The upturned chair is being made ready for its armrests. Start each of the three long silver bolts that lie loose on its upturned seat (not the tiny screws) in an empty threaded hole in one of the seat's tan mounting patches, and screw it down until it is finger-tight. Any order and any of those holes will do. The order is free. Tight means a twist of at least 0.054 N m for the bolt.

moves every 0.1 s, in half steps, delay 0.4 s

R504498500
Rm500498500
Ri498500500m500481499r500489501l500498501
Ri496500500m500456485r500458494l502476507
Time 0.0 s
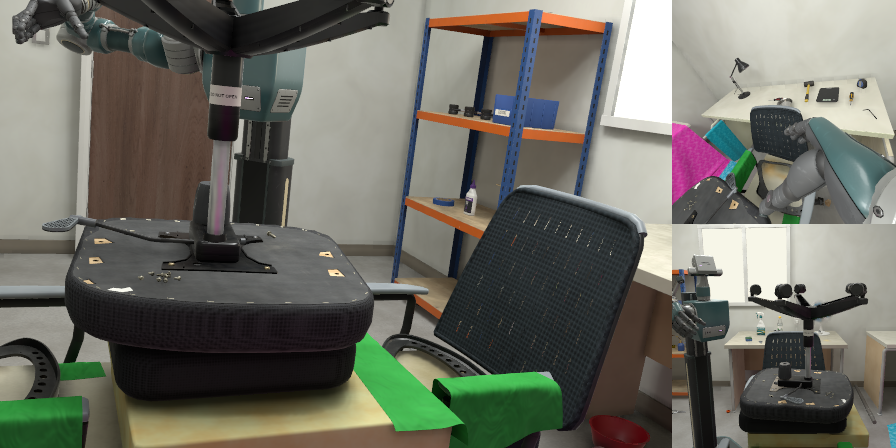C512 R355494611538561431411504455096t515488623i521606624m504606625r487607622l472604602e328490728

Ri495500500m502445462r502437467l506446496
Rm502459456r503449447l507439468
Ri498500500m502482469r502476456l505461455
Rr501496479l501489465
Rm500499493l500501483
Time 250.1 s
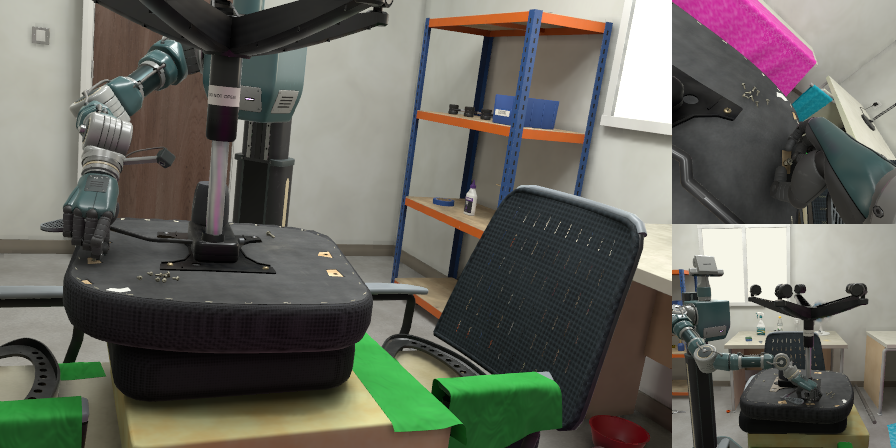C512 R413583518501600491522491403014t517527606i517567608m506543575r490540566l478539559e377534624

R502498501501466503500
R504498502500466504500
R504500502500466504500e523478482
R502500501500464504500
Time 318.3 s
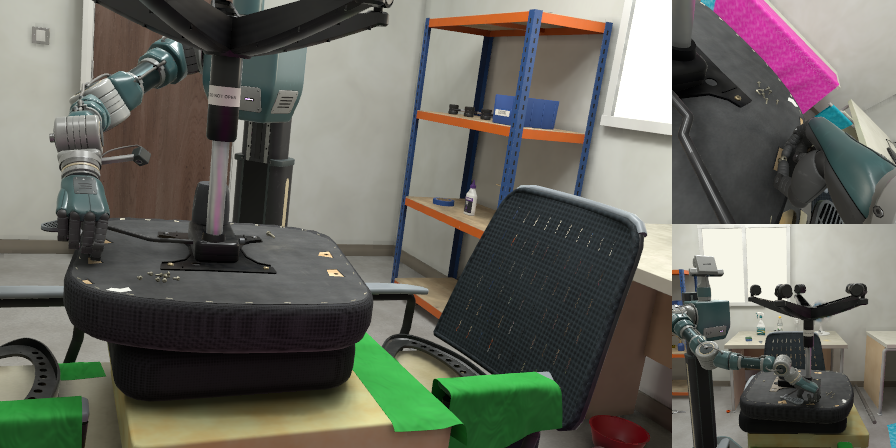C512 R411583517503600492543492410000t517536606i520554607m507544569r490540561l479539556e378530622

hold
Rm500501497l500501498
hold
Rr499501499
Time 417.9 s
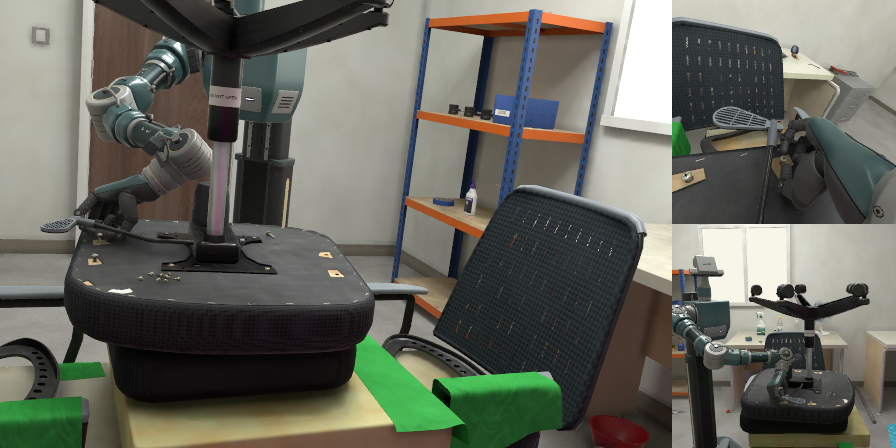C512 R404582546481591463405492529002t509534605i527558608m507544574r490541567l478540560e386533620

hold
Rt504501499i497498498
Rt505501499i497498498
Ri497498498
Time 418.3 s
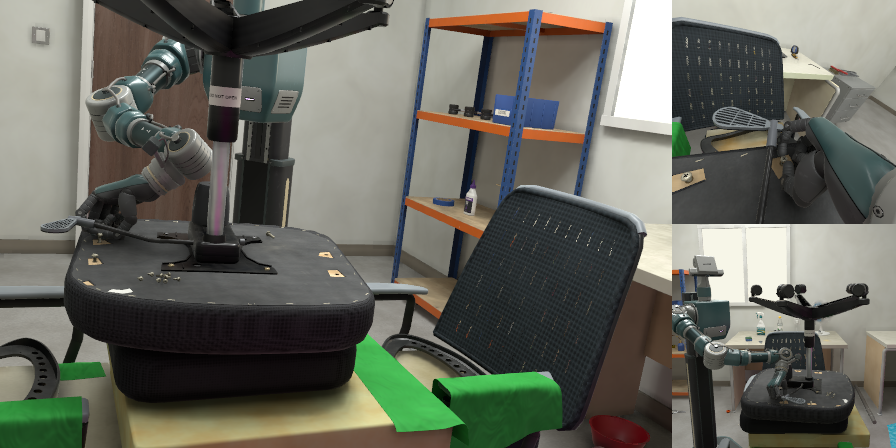C512 R404582546481591463405492529000t511539605i525553607m507544574r490541567l478540560e385533620

Rt505502499i497498499
Rt505503499i497497499
Rt505503498
hold
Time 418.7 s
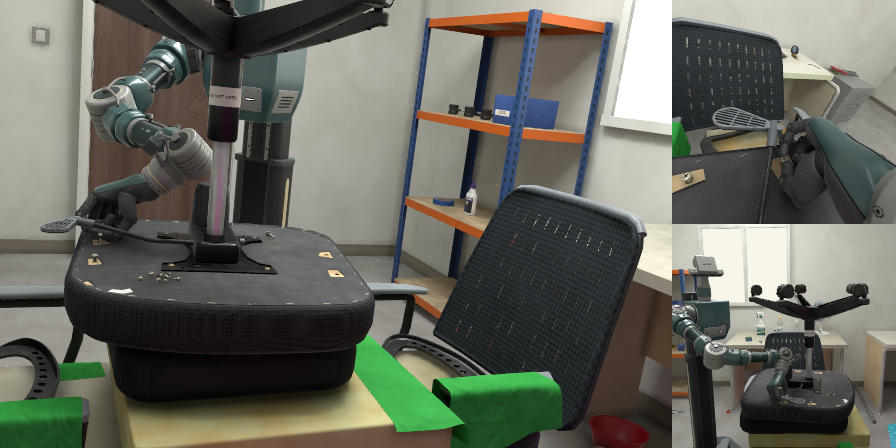C512 R404582546481591463405492529000t514537606i523555607m507544574r490541567l478540560e385533620

Rt502499500i499502500
Rt501498500i499505500
Rt501497500
Rt497498499i503503499
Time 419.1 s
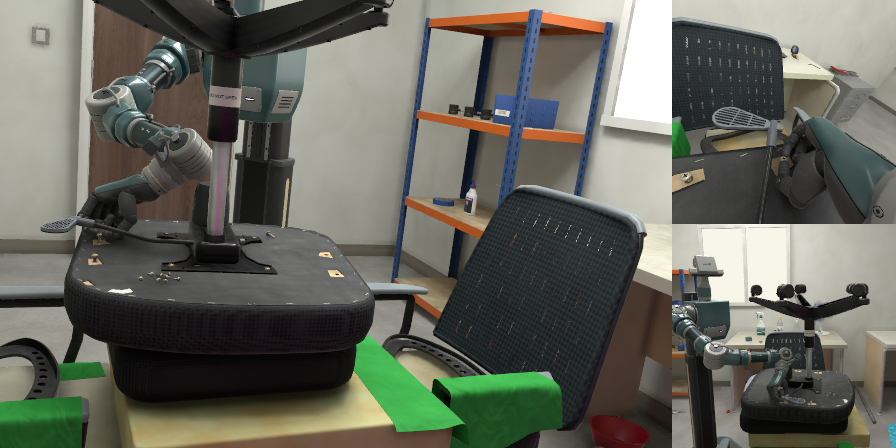C512 R404582546481591463405492529000t517536606i519556608m507544574r490541567l478540560e385533620

Rt493500500i507500500
Rt490502500i509497500
Rt492503500i506496500
Rt497503500i502495500
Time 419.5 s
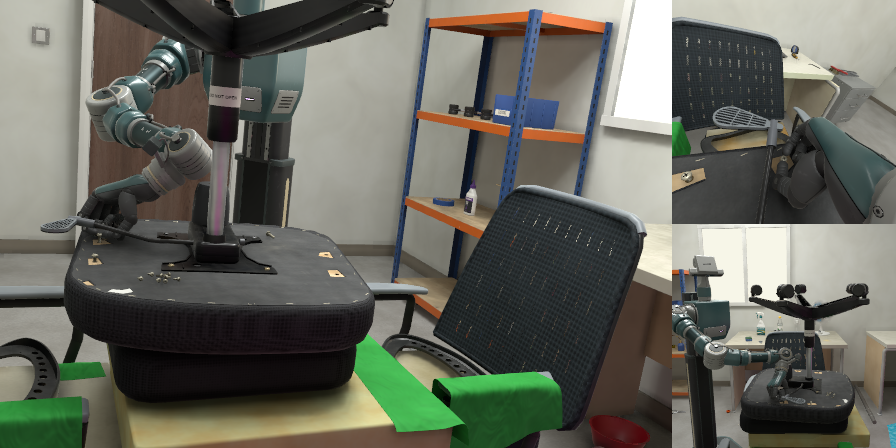C512 R404582546481591463405492529004t518533606i518560608m507544574r490541567l478540560e386533620

Rt502505499i498494499
Rt504506499i496494498
Rt505504499
hold
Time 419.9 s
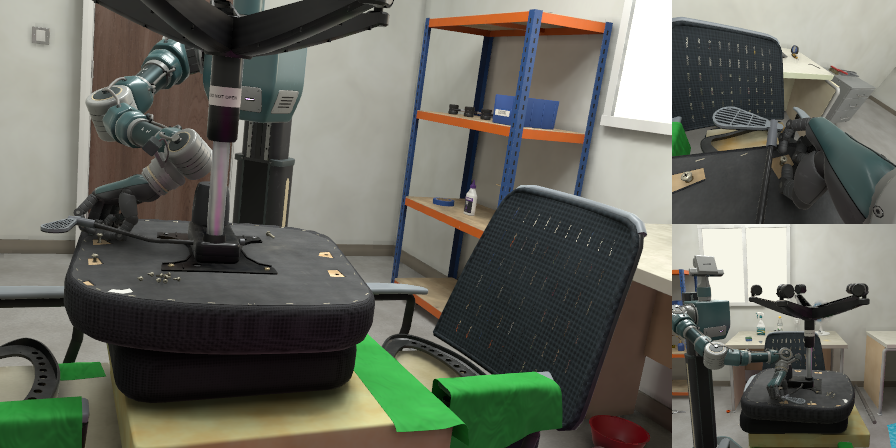C512 R404582546481591463405492529001t508535605i527557608m507544574r490541567l478540560e386533620

hold
Rt504501499i497497498
Rt505501499i497498499
Rt505501499i496498499
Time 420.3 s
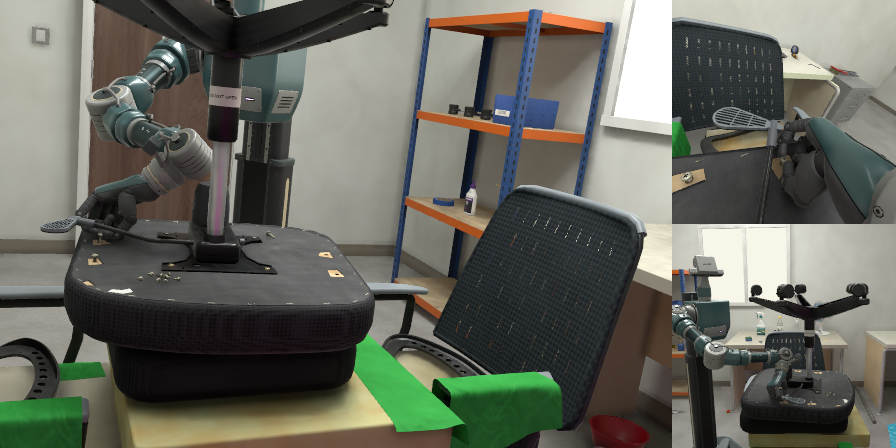C512 R404582546481591463405492529000t511539605i525554607m507544574r490541567l478540560e385533620

Rt505502498
R502500501t505503498i497497498
hold
Rt502499500i498501500
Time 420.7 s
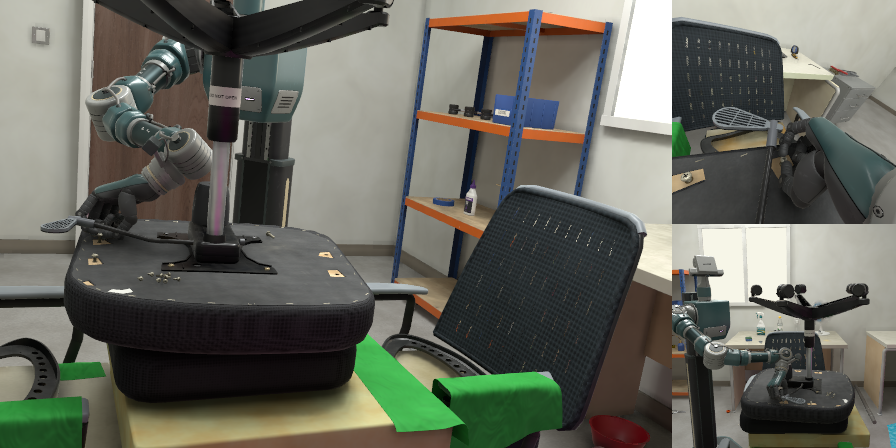C512 R404582546481591463405492529000t514537606i523555608m507544574r490541567l478540560e385533620

Rt502498500i499504500
Rt501497500i499505500
Rt499498500i502504500
Rt494500500i505501500
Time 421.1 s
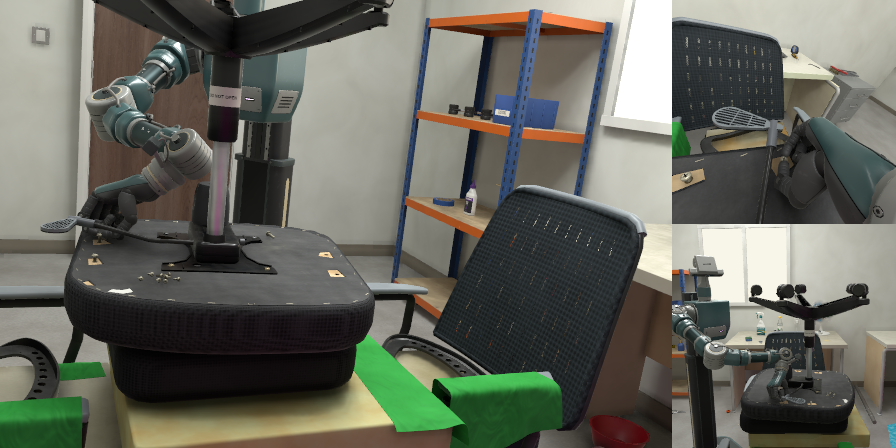C512 R404582546481591463405492529000t517535606i519556608m507544574r490541567l478540560e385533620

Rt491502500i509498500
Rt491502500i508496500
Rt495503500i504496500
Rt500504500i499495499
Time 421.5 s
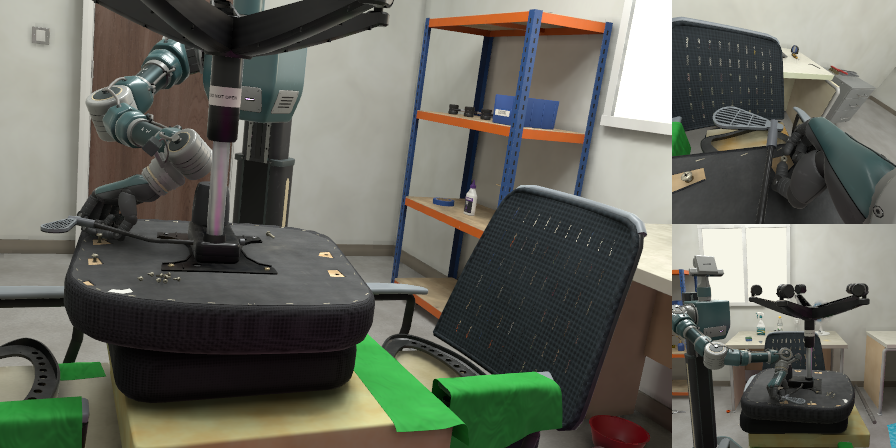C512 R404582546481591463405492529005t516533606i520561608m507544574r490541567l478540560e386533620

Rt504506499i497494498
Rt504506499i496494498
Rt504503499
Ri497497499
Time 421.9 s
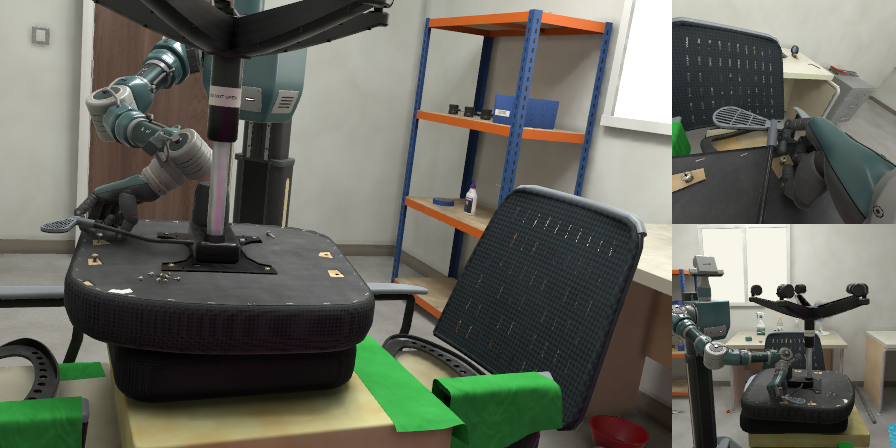C512 R404582546481591463405492529000t508535606i528557608m507544574r490541567l478540560e386533620

Rt504501499
Rt505501498i497498498
Ri497498498
Rt505502498i496498498
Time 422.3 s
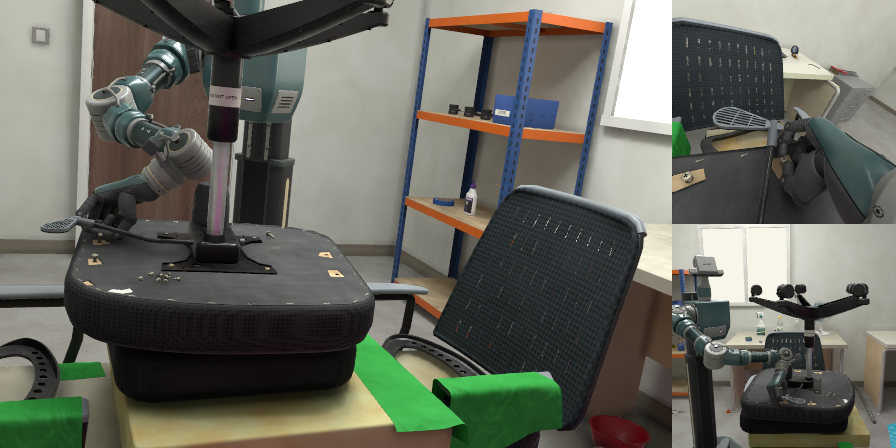C512 R404582546481591463405492529000t511539606i525553608m507544574r490541567l478540560e385533620

Rt505503498
hold
Rt504504499
Rt502499500i499503500
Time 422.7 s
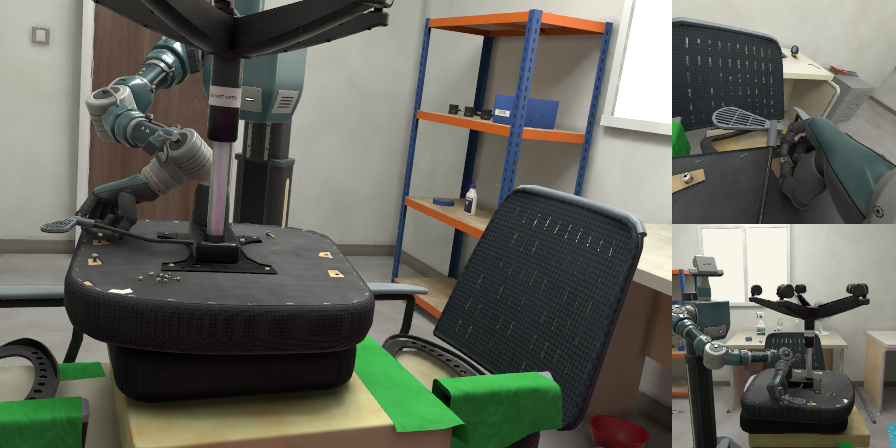C512 R403582546481591463405492529000t514536605i521555608m507544574r490541567l478540560e385533620

Rt502497500i499505500
Rt500497499i500505500
Rt496499500i504502500
Rt492501500i508499500
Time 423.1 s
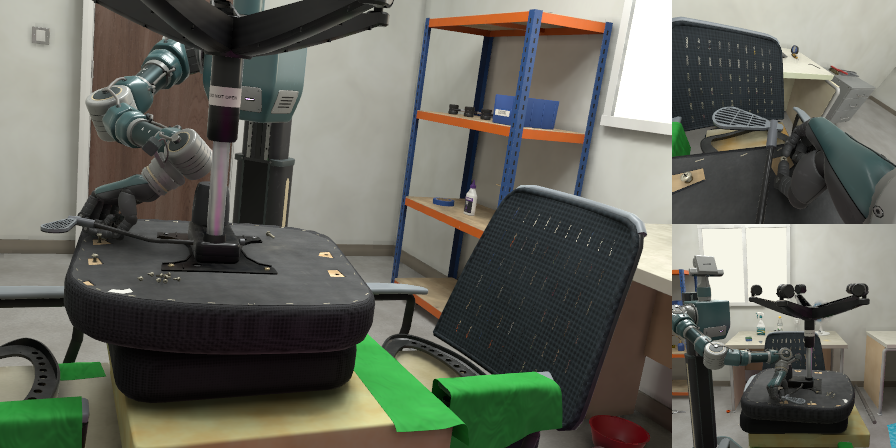C512 R404582546481591463405492529000t518535606i519556608m507544574r490541567l478540560e385533620

Rt490502500i508496500
Rt493502500i505496500
Rt498503500i501495500
Rt503505500i498494499
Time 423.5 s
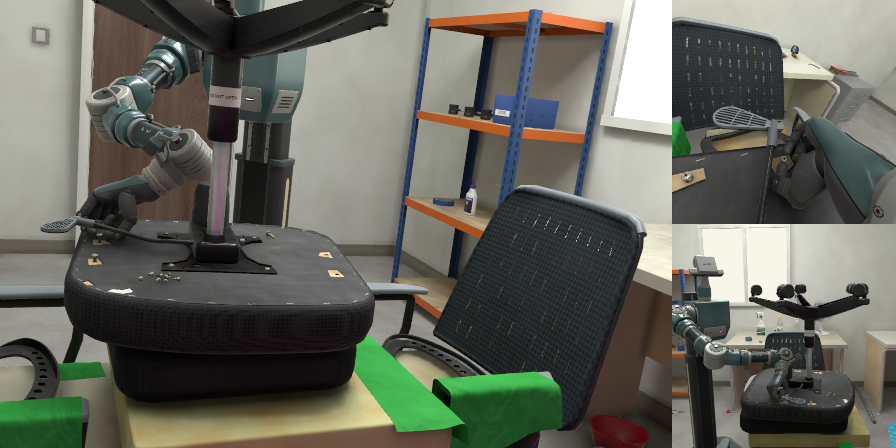C512 R404582546481591463405492529005t516533605i521561608m507544574r490541567l478540560e386533620

Rt504506499i496494498
Rt504504499
Rt503502499
Rt504502499i498498498
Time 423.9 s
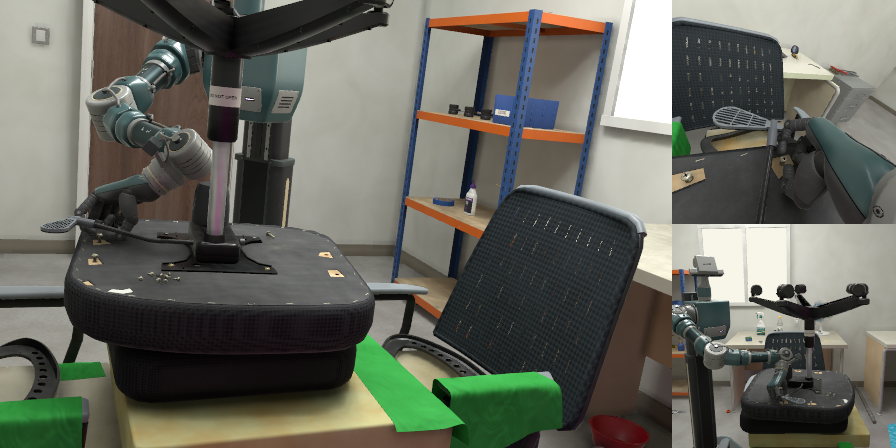C512 R404582546481591463405492529000t509537605i527554608m507544574r490541567l478540560e386533620

Rt504501499i497498498
Rt505501499
Rt505502499i496498499
Rt505502498
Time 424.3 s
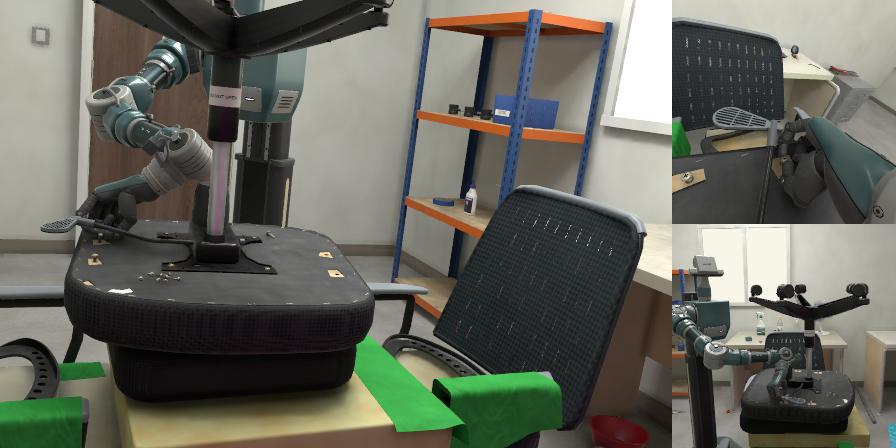C512 R404582546481591463405492529000t511538605i525553608m507544574r490541567l478540560e385533620

R502500501t505503498i497497498
Ri499497498
Rt502499500i499501500
Rt501498499i499504500
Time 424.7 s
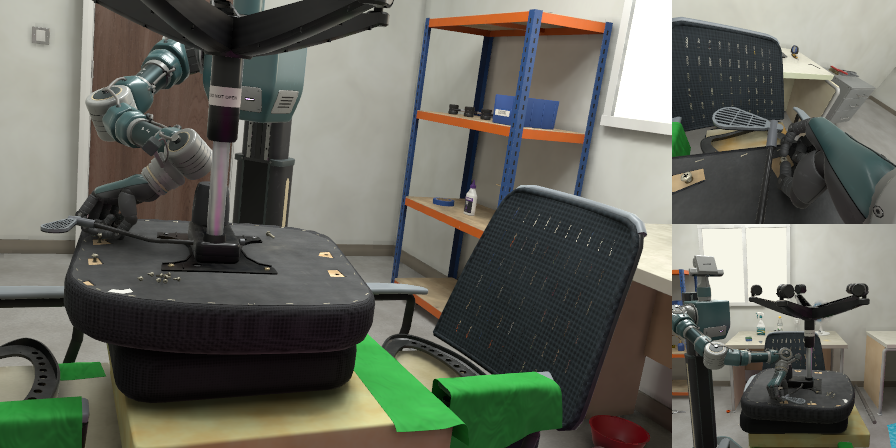C512 R404582546481591463405492529000t515536606i521555608m507544574r490541567l478540560e385533620

Rt501497499i500505500
Rt498498500i502503500
Rt494500500i506501500
Rt491502501i509498500
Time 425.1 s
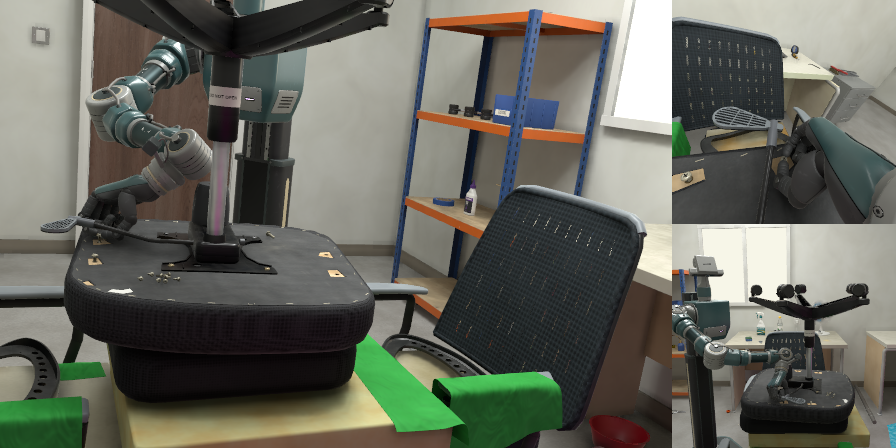C512 R404582546481591463405492529001t518535606i519556608m507544574r490541567l478540560e386533620

Rt491503500i507497500
Rt496503500i503496500
Rt501505499i499494499
Rt504506499i496493498
